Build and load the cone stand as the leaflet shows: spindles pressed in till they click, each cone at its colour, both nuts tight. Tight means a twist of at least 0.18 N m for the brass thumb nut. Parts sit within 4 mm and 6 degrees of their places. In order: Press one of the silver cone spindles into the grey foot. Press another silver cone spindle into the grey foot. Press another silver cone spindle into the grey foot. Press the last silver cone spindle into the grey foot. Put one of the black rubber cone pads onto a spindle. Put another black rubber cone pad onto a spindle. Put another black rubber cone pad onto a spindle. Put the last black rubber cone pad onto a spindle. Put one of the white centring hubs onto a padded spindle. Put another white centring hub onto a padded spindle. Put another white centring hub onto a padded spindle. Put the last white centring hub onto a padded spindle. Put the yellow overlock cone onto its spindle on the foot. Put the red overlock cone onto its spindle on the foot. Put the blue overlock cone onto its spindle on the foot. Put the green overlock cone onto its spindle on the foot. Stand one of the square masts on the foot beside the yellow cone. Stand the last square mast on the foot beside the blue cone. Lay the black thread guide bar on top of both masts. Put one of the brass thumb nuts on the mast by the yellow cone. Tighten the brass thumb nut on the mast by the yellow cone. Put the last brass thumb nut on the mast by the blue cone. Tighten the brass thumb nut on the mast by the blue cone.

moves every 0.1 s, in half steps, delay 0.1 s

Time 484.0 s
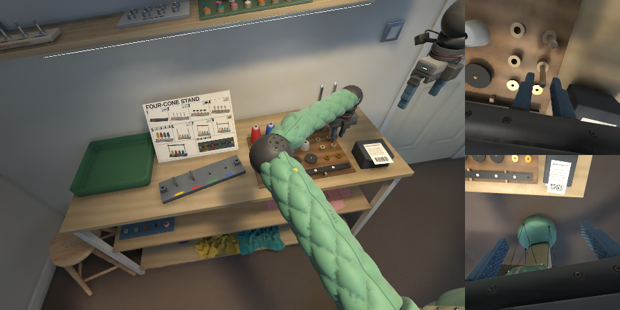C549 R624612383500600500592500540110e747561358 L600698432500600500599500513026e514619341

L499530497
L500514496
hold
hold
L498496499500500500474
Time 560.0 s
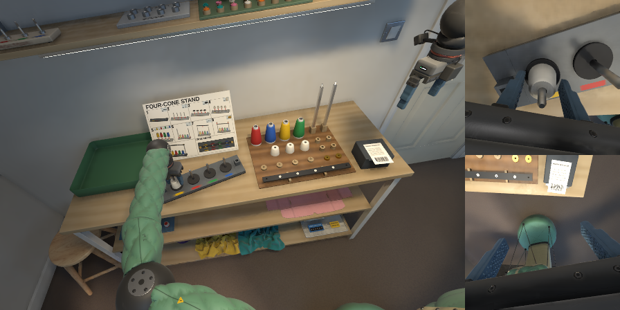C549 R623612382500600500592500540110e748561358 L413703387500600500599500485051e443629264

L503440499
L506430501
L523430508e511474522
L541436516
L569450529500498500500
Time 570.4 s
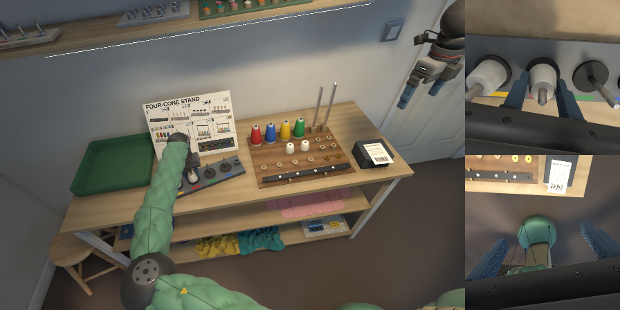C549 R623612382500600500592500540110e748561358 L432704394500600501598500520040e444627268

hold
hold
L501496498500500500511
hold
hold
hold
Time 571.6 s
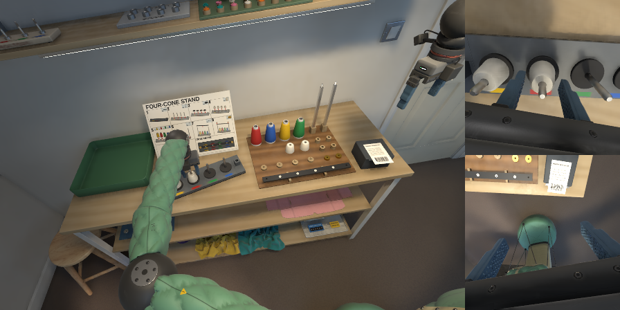C549 R623612382500600500592500540110e748561357 L432698394500600501598500520051e444625268

L524424506
L542430514
L567448523499502502500e518482542
L590468531e522484551
L600484535500502500500e523492554
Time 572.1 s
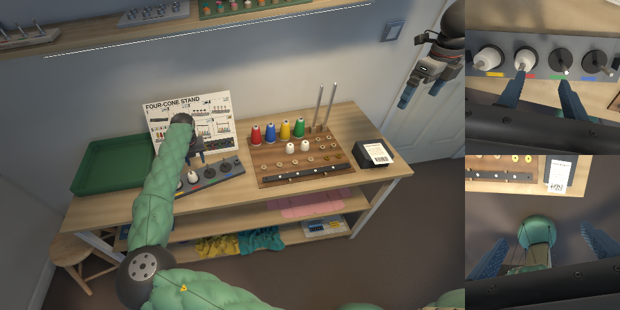C549 R623612382500600500592500540110e748561358 L443683398500600500598500519051e446619270

L606494536e525494557
L605502533500502500500e527498558
L605502533e528506561
L605504533498502499500e531506563
L604504535e535504565
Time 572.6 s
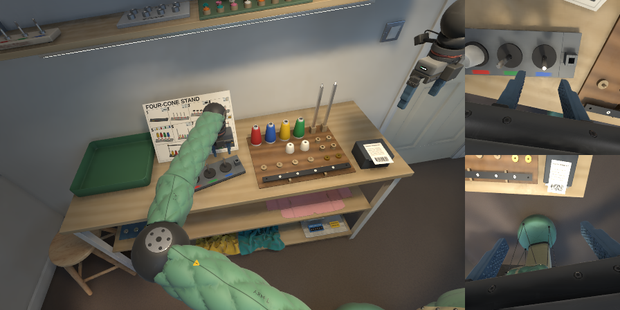C549 R624612382500600500592500540110e748561358 L474683408499600500598501517051e453615283

L607506534501502498500e537504566
L603506532e538506564
L602508531500502500500e541508566
L603510532500504500500e545510571
L603512532e548510570
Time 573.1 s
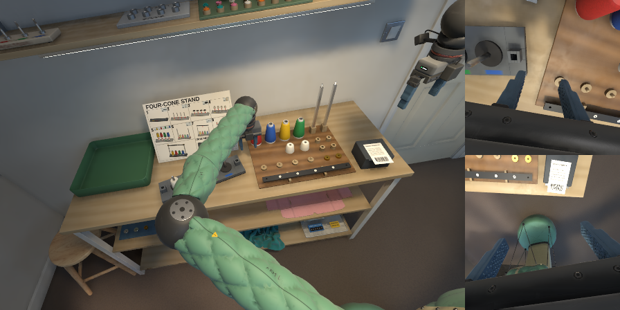C549 R624612382500600500592500540110e748561357 L504686418500600500599500515051e463615299

L602512531e551510569
L602514531500502500500e551516565
L602514531e557518570
L603516532501502498500e562516571
L597512531
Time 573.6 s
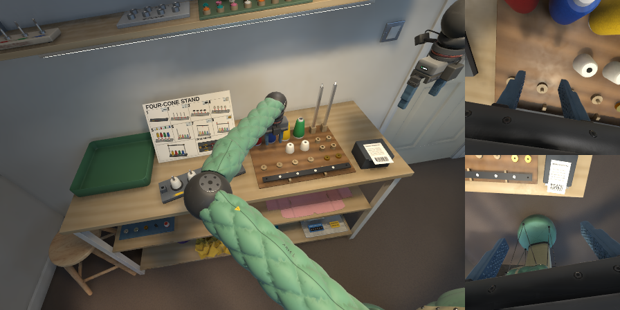C549 R624612383500600500592500540110e748561357 L533691427500600499599500514051e477615315

L585510524502502501500
L569508520
L543504513
L520500504501500498500
L507498499
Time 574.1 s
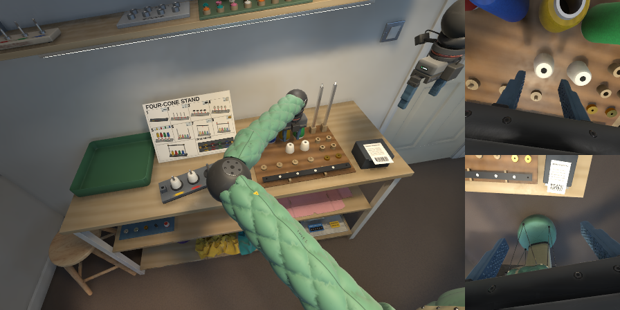C549 R624612383500600500592500540110e748561357 L549694432500600500599500513051e486618324

Le512506511
hold
hold
hold
hold
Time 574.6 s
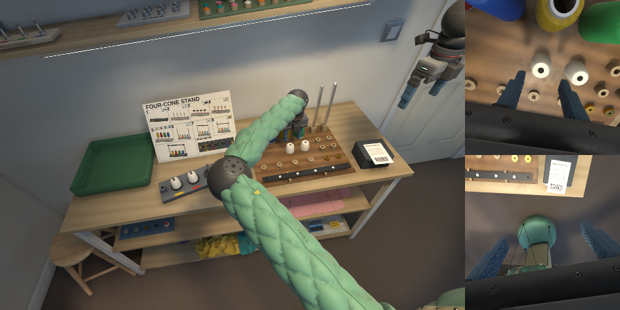C549 R624612383500600500592500540110e748561357 L549694432500600500599500513051e486617324

L496498495
L494498494
hold
hold
L499498497
L499512497
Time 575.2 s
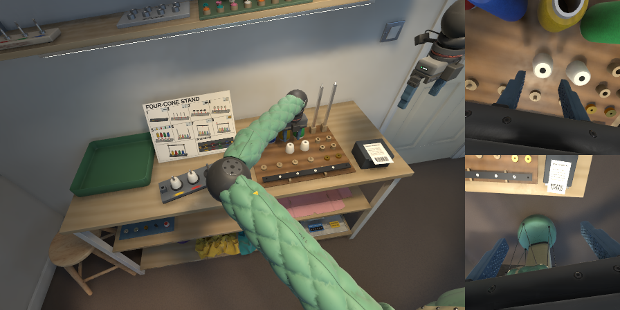C549 R624612383500600500592500540110e748561357 L548694432500600500599500513051e485617323

L498530499
L500550500
L499562497e513542518
L499554497e514532517
L499532497e511526513
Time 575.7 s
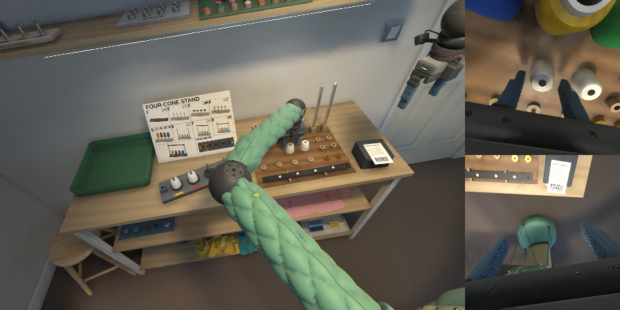C549 R624612383500600500592500540110e748561357 L548708432500600500599500513051e486624325

L500512496
hold
hold
L499498497500500500460
L498498499500500500460
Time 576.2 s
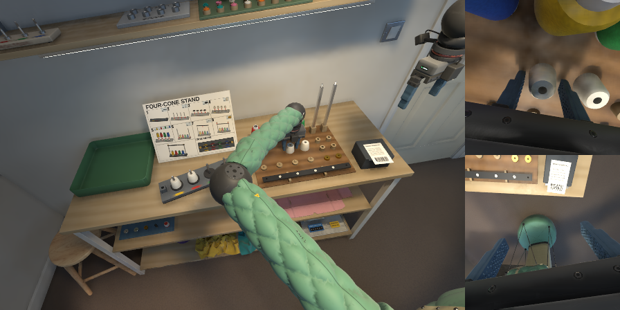C549 R624612382500600500592500540110e748561357 L548710432500600500599500513050e486625325

L499496497500500500460
L499496497500500500490
L499496497500500500490
L499496497500500500490
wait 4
L497488496
L491476495
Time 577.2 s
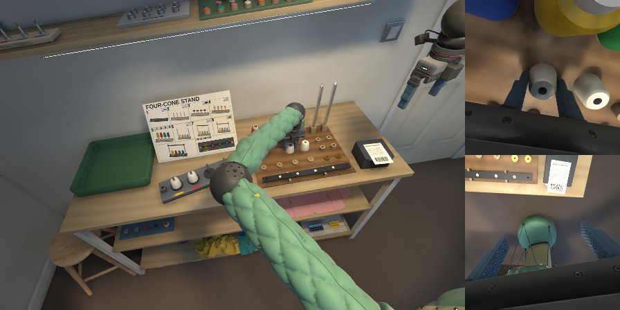C549 R624612383500600500592500540110e748561357 L548709432500600500599500513040e486625325

L470466488
L448462483
L427458475e467488468
L413458470500498500500e465484465
L410460469e462492461
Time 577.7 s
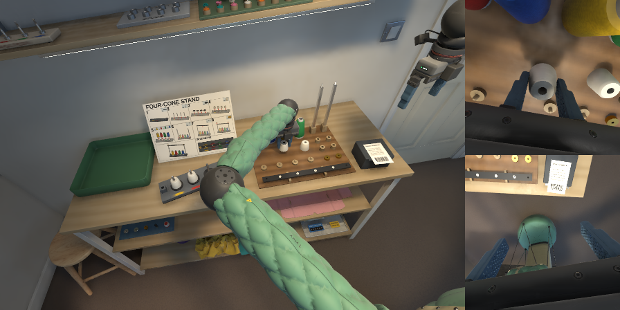C549 R624612383500600500592500540110e748561357 L535700428500600500599500513040e476619316

L410460469500498500500e461498458
L410462469e465498460
L411466467498498499500e468498459
L406466464e468500459
L404466463500498500500e469498458
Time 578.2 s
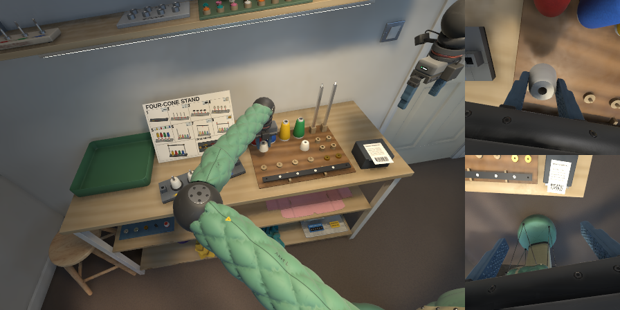C549 R624612383500600500592500540110e748561357 L513692421500600500599500515040e467617304

L407470465e472500459
L407472465500496500500e475504463
L407472465e476504464
L404474463e477502462
L406480464499498502500
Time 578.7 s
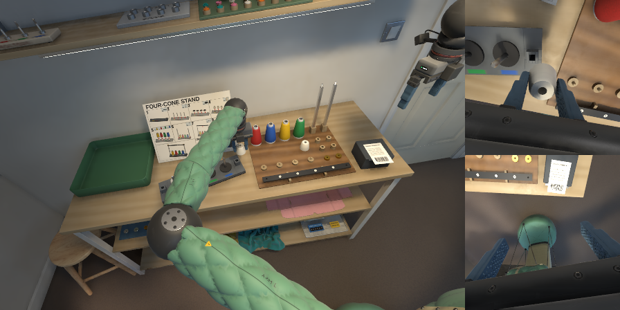C549 R624612382500600500592500540110e748561357 L483683411501600500599499517040e455614286

L407486465
L406496467500498500500e484512471
L406506468
L422510475502498501500
L442514481
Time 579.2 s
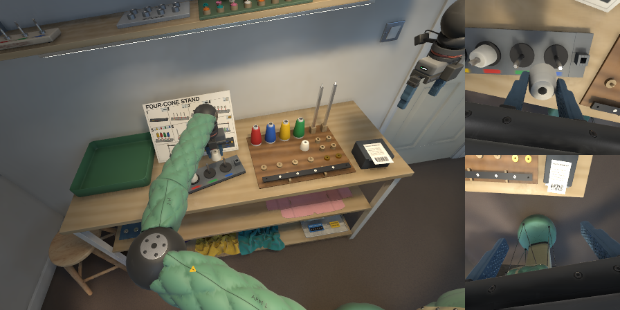C549 R624612382500600500592500540110e748561357 L460682403501600500598499518040e450616277

L465508490499498502500
L485502494
hold
hold
hold
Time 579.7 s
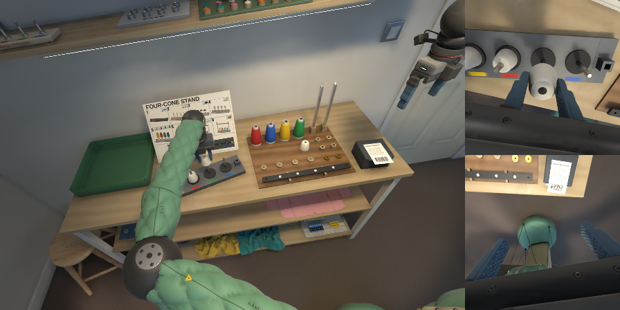C549 R623612382500600500592500540110e748561358 L450685401500600500598500520040e448618274

L501496498
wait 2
L503496499
L504496500
L505496498
hold
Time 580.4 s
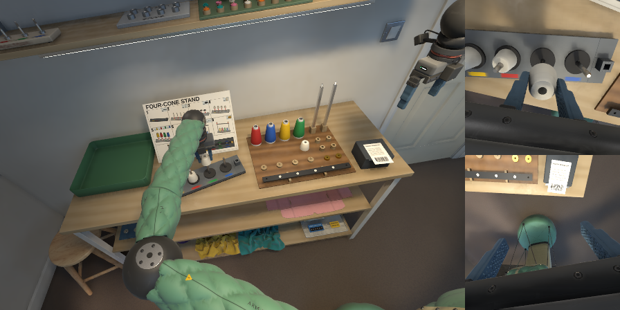C549 R624612382500600500592500540110e748561357 L451685401500600500598500520040e448618274

hold
L501506498
L501516498e506508517
L501522498
L501526498
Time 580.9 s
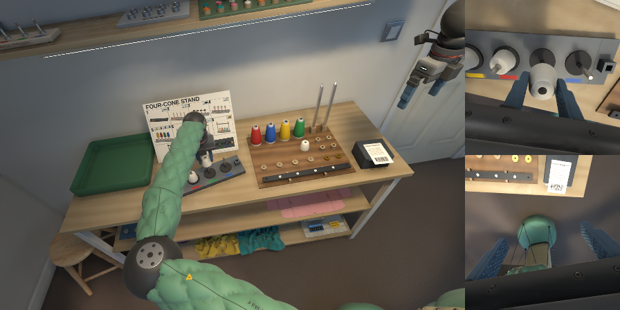C549 R624612382500600500592500540110e748561358 L450688401500600500598500520040e448619274

L501540498
L501550498
L501550498
L502544496e506520517
L501526498
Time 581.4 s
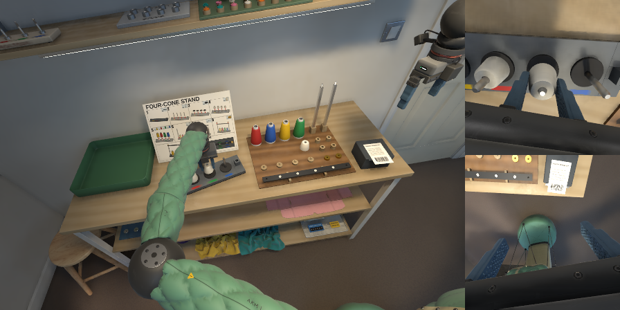C549 R623612382500600500592500540110e748561358 L450702401500600500598500520040e448625275

L503514499
hold
hold
hold
L501498498500500500511
hold
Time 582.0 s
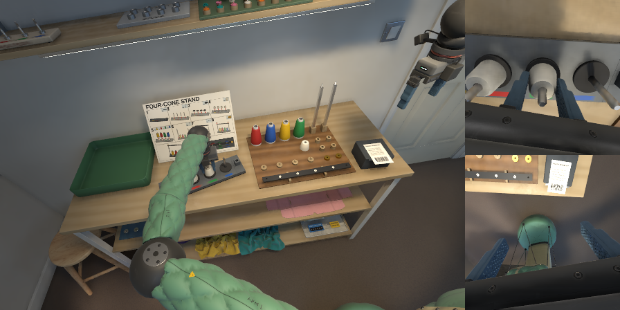C549 R624612382500600500592500540110e748561357 L450704401500600500598500520040e448625276

hold
hold
hold
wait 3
L501480498
L503460499
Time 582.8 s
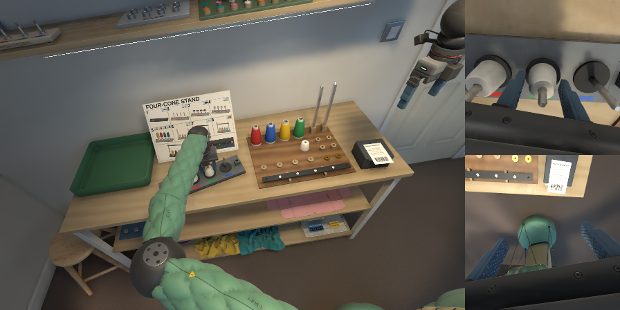C549 R624612382500600500592500540110e748561357 L450704401500600499598500520051e448626276

L504442497
L507432499
L521430507e513476521
L540436515e519472529
L566452525e522484542
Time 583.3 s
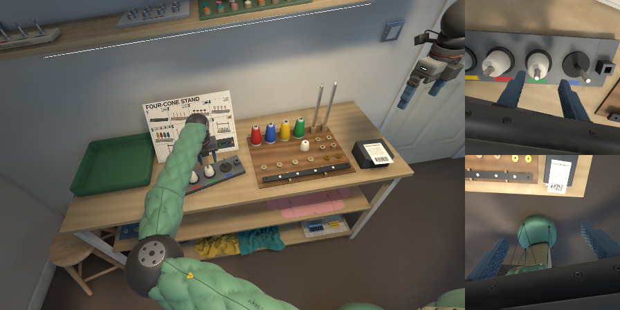C549 R624612382500600500592500540110e748561357 L455686403500600500598500520051e449618276

L589472533500502500500e527492554
L598488534e530496558
L601496533500502500500e532500561
L605504533e535504565
L602506531500502500500e536506563
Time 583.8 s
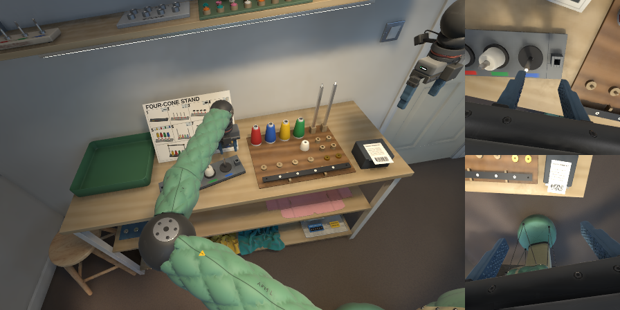C549 R624612383500600500592500540110e748561358 L481684412500600500598500518051e456615288

L603508529e539504562
L604508528501502498500e540506563
L604508528
L602510527500502500500
L604512528500504500500e548512563
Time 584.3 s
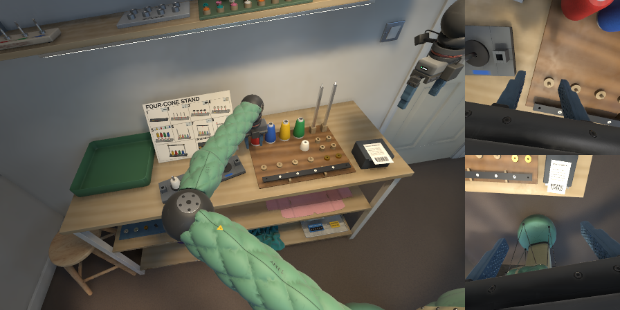C549 R624612382500600500592500540110e748561357 L510687420500600500599500517051e466615303

L600510526e553506566
L600508526502502501500e554510564
L605508526502504501500e556514563
L603508525e559516562
L601508524501502498500e563518564
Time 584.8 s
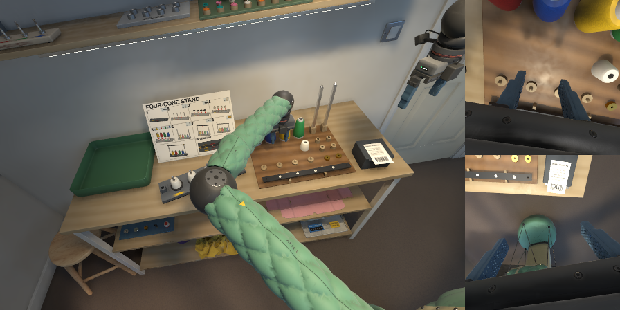C549 R624612383500600500592500540110e748561357 L539691428499600500599501514051e479615317

L603508525e566514562
L599508523e567518560
L589506517e562518553
L568504513e552518542
L542502507e536516529
